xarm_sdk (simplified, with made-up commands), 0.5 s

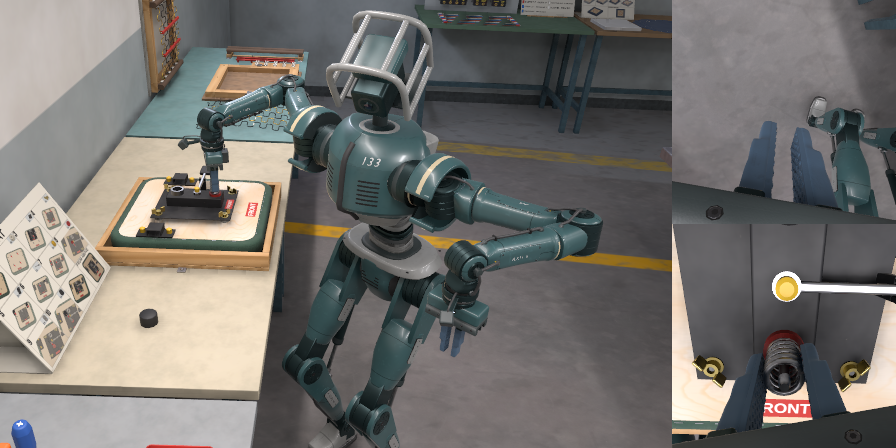R 186 -501 150, 0 0 -100, -50 -87 0, 28. L 295 453 187, -1 -1 -100, 11 -99 1, 14. Base. Camera 1181 964 1030, -63 -60 -50, -71 71 4
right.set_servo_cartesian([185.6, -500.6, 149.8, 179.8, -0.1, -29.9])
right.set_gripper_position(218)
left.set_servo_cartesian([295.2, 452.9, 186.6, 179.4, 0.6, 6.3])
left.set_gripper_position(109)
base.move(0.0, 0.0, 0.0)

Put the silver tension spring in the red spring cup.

right.set_servo_cartesian([185.4, -500.5, 149.8, 179.8, -0.1, -29.9])
right.set_gripper_position(334)
left.set_servo_cartesian([295.4, 452.8, 186.6, 179.4, 0.6, 6.3])
base.move(-0.1, -0.1, 0.0)
